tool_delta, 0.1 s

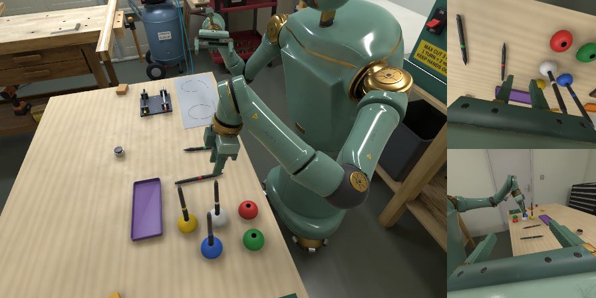R -51 408 900, 3 7 -100, -99 -13 -4, 110. L -42 510 457, -26 97 -4, 20 2 -98, 34. Camera 635, -3 70 71, 100 4 0

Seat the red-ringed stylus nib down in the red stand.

R500500500 L488475518500518499500
